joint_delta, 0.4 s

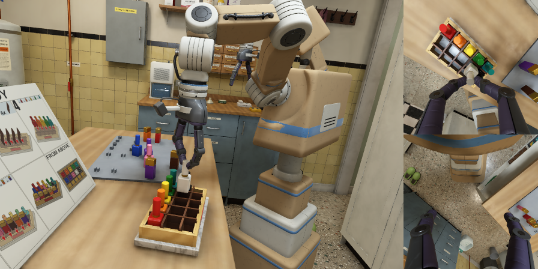R joints 162 -20 -115 72 -50 77 107, 279 50 1140, 0 0 -100, 0 100 0, 126, tips 0 -74 146, 0 74 147. L joints 43 145 -72 95 -71 37 -137, -25 669 997, 0 0 -100, 99 -16 0, 10, tips 0 13 145, 0 -13 146. Torso joints 437. Base. Camera -418 1071 1223, 64 -72 -27, -73 -68 10

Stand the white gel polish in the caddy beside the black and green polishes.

R502500499499500502499500 L502500498505504495506490t500485493i500524489 T499 B500500500
